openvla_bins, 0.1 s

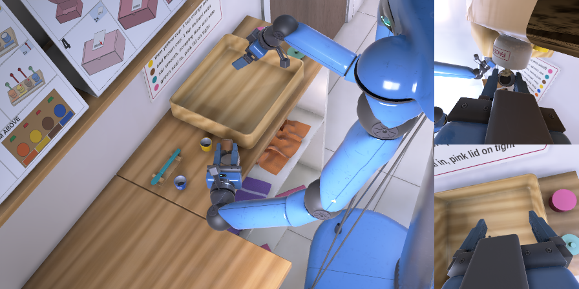R 90 -284 2018, -47 22 86, 53 -70 47, 94. L 28 13 1840, 9 -81 58, -99 -1 13, 36. Base. Camera 1554, -10 -60 -79

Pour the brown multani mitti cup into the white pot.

128 128 128 128 128 128 255 127 127 126 132 127 127 87 128 128 128
